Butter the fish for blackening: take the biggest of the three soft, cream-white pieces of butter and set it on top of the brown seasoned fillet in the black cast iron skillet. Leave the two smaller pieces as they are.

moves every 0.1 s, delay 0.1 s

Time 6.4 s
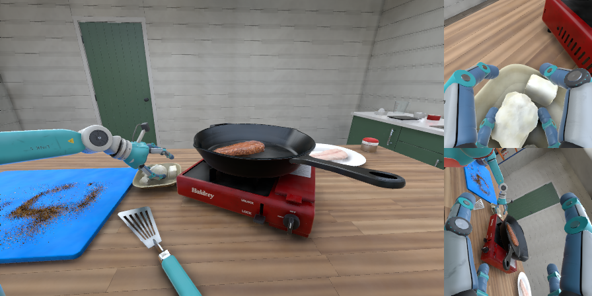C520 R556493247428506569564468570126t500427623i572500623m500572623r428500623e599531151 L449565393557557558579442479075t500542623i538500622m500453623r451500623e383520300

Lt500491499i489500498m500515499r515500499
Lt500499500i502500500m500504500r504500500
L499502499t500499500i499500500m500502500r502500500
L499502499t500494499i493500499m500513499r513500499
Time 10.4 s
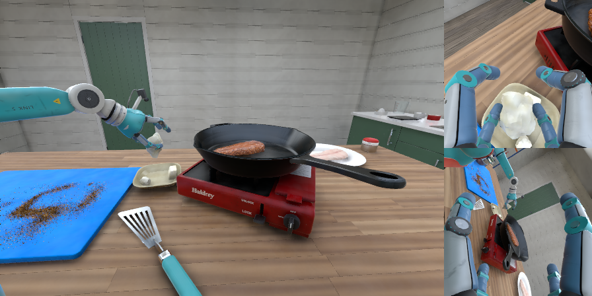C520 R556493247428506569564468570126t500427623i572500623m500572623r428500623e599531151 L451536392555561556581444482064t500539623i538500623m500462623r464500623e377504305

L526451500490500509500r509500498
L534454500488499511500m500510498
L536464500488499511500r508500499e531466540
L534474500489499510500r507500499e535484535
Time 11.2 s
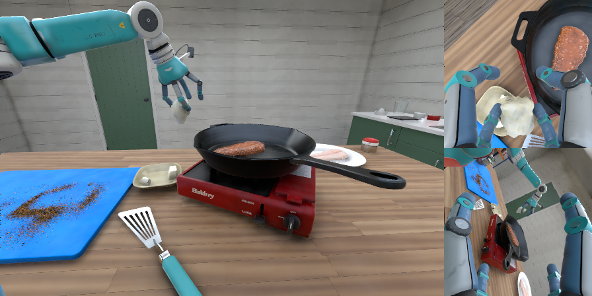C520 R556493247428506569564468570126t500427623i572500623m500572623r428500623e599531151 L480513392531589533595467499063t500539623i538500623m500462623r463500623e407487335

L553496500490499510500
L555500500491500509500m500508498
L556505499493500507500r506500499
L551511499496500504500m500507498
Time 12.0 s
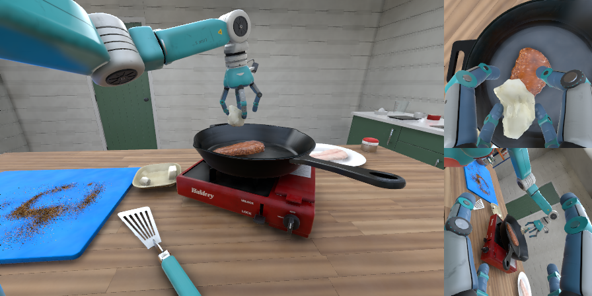C520 R556493247428506569564468570126t500427623i572500623m500572623r428500623e599531151 L519524391516597518599483504062t500539623i538500623m500463623r462500623e452488342

L506518499
L502512499
Lm500505500r505500499
L499500499m500504500
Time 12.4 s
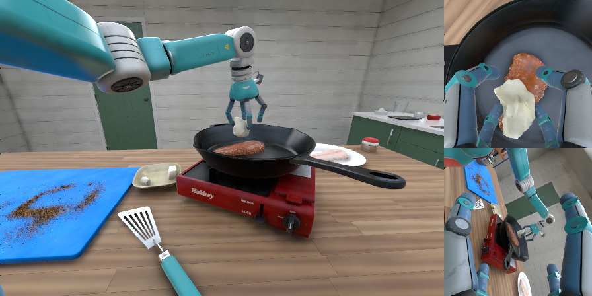C520 R556493247428506569564468570126t500427623i572500623m500572623r428500623e599531151 L521529391516597518598483504063t500539623i538500623m500462623r462500623e453491341

hold
hold
hold
hold
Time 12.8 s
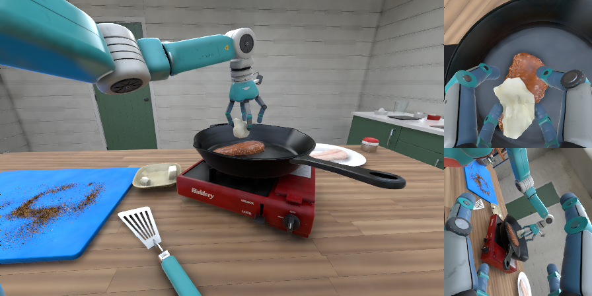C520 R556493247428506569564468570126t500427623i572500623m500572623r428500623e599531151 L520529391516597518598483504063t500539623i538500623m500462623r462500623e453491341

L499497499m500504499r504500499
hold
hold
hold
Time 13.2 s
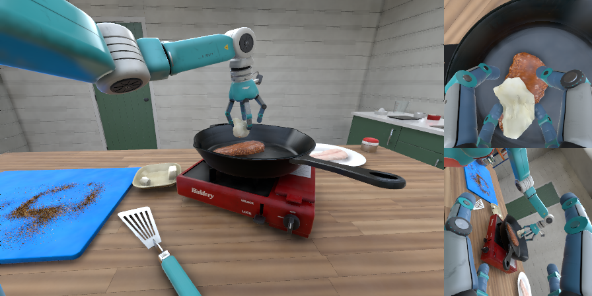C520 R556493247428506569564468570126t500427623i572500623m500572623r428500623e599531151 L520529391516597518598483504064t500539623i538500623m500462623r462500623e453491341

Lr503500500
L502499499501501500500
L507500497503504502500m500503500
L511503496504507504500
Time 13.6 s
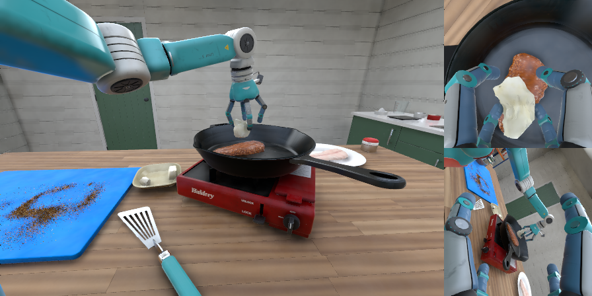C520 R556493247428506569564468570126t500427623i572500623m500572623r428500623e599531151 L522529391516597519599484501063t500539623i538500623m500462623r462500623e454491341

L512505496506509506500
L509507496505509505500
L505507498503505503500
L503507498501502501500m500503499r503500499
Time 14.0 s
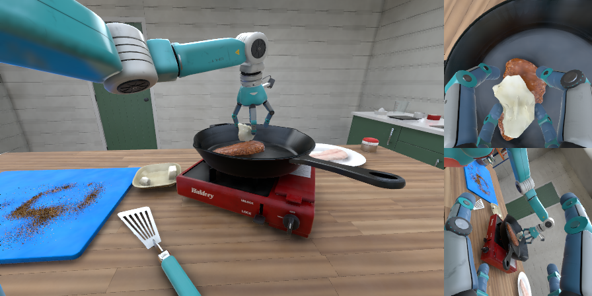C520 R556493247428506569564468570126t500427623i572500623m500572623r428500623e599531151 L526533390511596524599491489064t500539623i538500623m500462623r462500623e457491341

L502506499
L500504499r502500499
hold
Lr502500500
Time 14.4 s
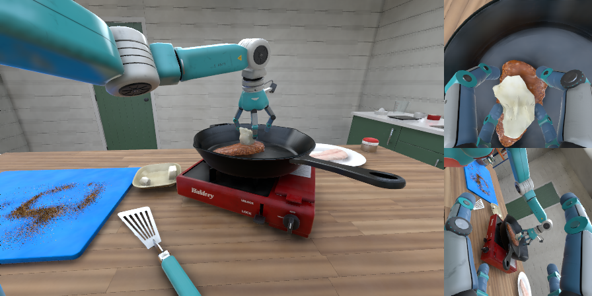C520 R556493247428506569564468570126t500427623i572500623m500572623r428500623e599531151 L526535390511596524599491488064t500539623i538500623m500462623r462500623e458492340

hold
hold
L499501500m500502500
L499503500
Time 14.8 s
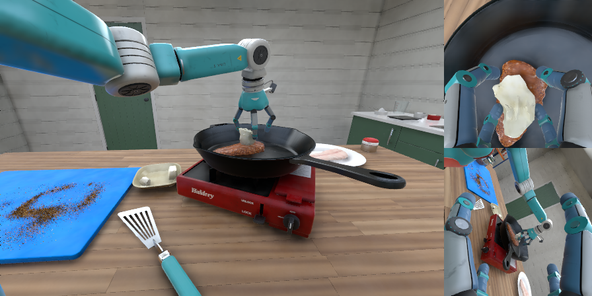C520 R556493247428506569564468570126t500427623i572500623m500572623r428500623e599531151 L526535390512596524599491488064t500539623i538500623m500462623r461500623e458492340

L499503499
L499503499m500502500
hold
hold
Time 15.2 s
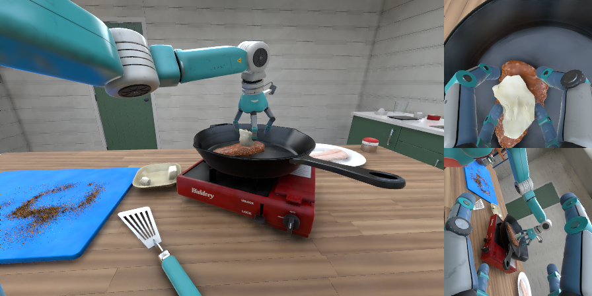C520 R556493247428506569564468570126t500427623i572500623m500572623r428500623e599531151 L526536390512596524599491488064t500539623i538500623m500462623r462500623e458493340

Lm500502500
Lr501500500
L500501499
L500503499
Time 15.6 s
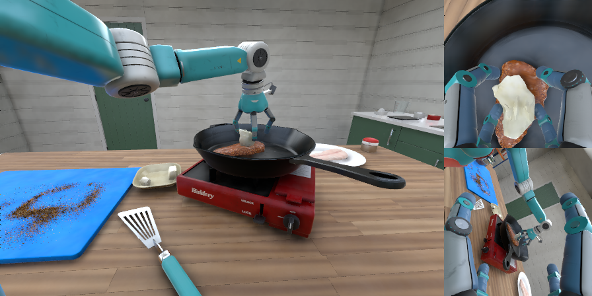C520 R556493247428506569564468570126t500427623i572500623m500572623r428500623e599531151 L526536390511596524599491488064t500539623i538500623m500462623r462500623e458493340

L499504499r501500501
L499505499m500502500
Lr501500501
Lm500502500r501500500
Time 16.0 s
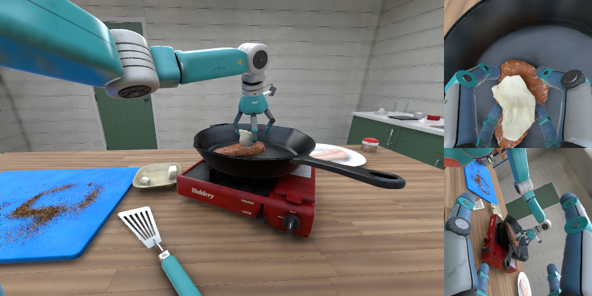C520 R556493247428506569564468570126t500427623i572500623m500572623r428500623e599531151 L526537390511596524599491488064t500539623i538500623m500461623r461500624e458493340

Lt500503500i503500500m500499500r498500500
L500500500
L501498500t500504500i504500500m500497500r496500500
L502495500t500504500i505500500m500495500r494500500
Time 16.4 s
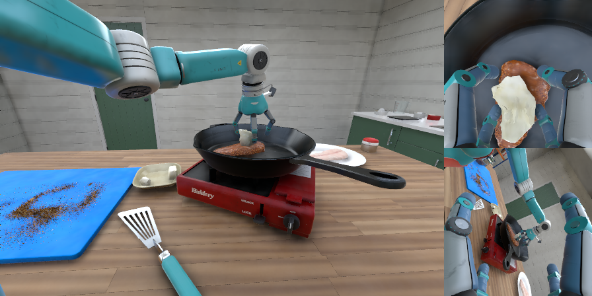C520 R556493247428506569564468570126t500427623i572500623m500572623r428500623e599531151 L527537390511596524599491488070t500542623i542500623m500459623r459500624e458493340

L502495501m500495500r495500500
L502496501t500505500i505500500m500494500r495500500
Li504500500m500496500
L501498500
